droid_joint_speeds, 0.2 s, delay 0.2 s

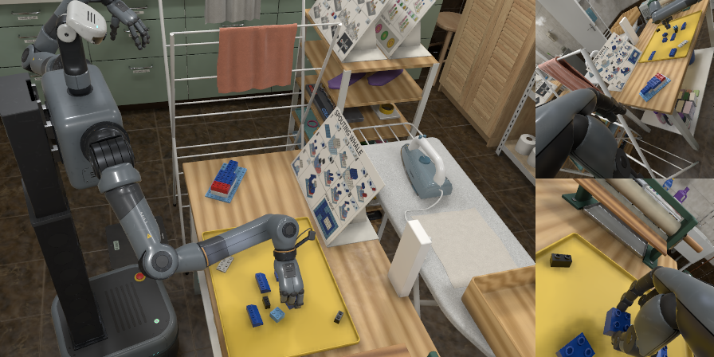R joints 2 48 -5 92 13 -102 105, 449 -582 862, 0 0 -100, -23 -97 1, 12, tips 15 27 123, 25 68 124, 6 43 69, -13 40 61. L joints -28 63 78 132 125 -106 -20, 280 410 1205, 0 0 -100, -66 75 0, 96, tips 17 13 122, 29 -106 123, 6 -107 125, -18 -107 121. Torso joints 687. Base. Camera -72 -1281 2129, 37 63 -68, 89 -44 7

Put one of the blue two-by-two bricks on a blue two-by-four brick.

[-0.15, 0.03, -0.32, 0.63, -0.10, 0.16, -0.29, 1.00, 0.000, 0.000, 0.000, 0.000, 0.000, 0.000, 0.000, 0.000, -0.005, 0.000, 0.003, -0.005, 0.00, 0.00, 0.01, 0.00, 0.00, 0.00, 0.00, 0.00, 0.000, 0.000, 0.000, 0.000, 0.000, 0.000, 0.000, 0.000, 0.000, 0.000, 0.000, 0.000, -0.001, 0.000, 0.000, 0.00]
